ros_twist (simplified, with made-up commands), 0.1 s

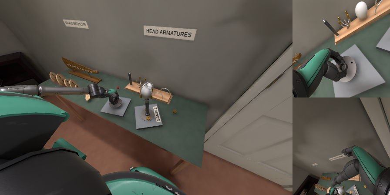R 487 -142 646, 2 98 -20, 100 -3 -3, 96, tips 15 -12 123, 21 106 124, 4 106 125, -13 107 122, -28 104 102. L 419 472 61, 0 1 -100, -98 -21 0, 24, tips 15 -26 124, 24 -66 126, 6 -65 125, -10 -43 56, -22 -42 51. Base. Head 27 43. Camera 104 38 597, 60 33 -73, 45 -89 -3

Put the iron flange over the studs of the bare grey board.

right_twist: {linear: {x: 0.000, y: 0.000, z: 0.000}, angular: {x: 0.00, y: 0.00, z: 0.00}}
right_gripper: {position: 0.096}
right_thumb: {thumb_x: 0.000, thumb_y: 0.000, thumb_z: 0.000}
right_index: {index_x: 0.000, index_y: 0.000, index_z: 0.000}
right_middle: {middle_x: 0.000, middle_y: 0.000, middle_z: 0.000}
right_ring: {ring_x: 0.000, ring_y: 0.000, ring_z: 0.000}
right_little: {little_x: 0.000, little_y: 0.000, little_z: 0.000}
left_twist: {linear: {x: 0.001, y: 0.003, z: -0.020}, angular: {x: -0.02, y: -0.06, z: 0.00}}
left_gripper: {position: 0.009}
left_thumb: {thumb_x: 0.000, thumb_y: 0.000, thumb_z: 0.000}
left_index: {index_x: 0.000, index_y: 0.000, index_z: 0.000}
left_middle: {middle_x: 0.000, middle_y: 0.000, middle_z: 0.000}
left_ring: {ring_x: 0.000, ring_y: 0.000, ring_z: 0.000}
left_little: {little_x: 0.000, little_y: 0.000, little_z: 0.000}
cmd_vel: {linear: {x: 0.000, y: 0.000}, angular: {z: 0.00}}
head: {pan: 0.00, tilt: 0.00}
